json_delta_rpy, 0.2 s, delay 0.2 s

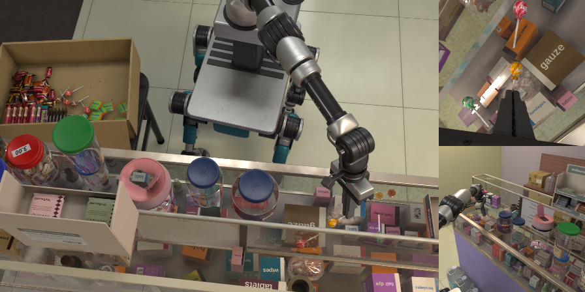R 650 446 23, 28 17 -95, -70 -64 -32, 2. Camera 1173 258 1411, -41 -14 -90, -26 97 -3

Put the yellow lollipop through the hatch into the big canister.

{"arm": {"position": {"x": -4.1, "y": -2.9, "z": 13.2}, "grip": 0.00}}
